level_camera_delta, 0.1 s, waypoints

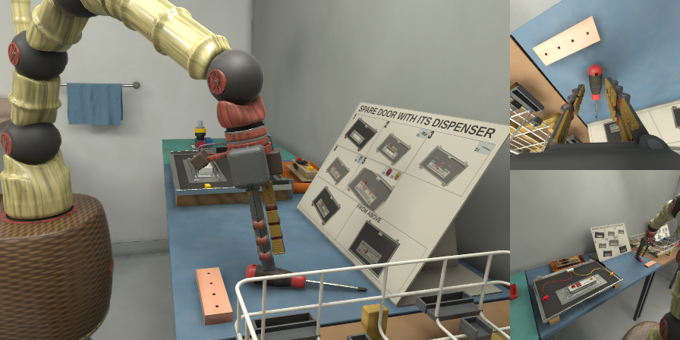R 29 281 565, 21 98 -2, 11 0 99, 44. Camera 301, 1 25 97, 100 -2 0

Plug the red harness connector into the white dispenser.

R499496500501500501500
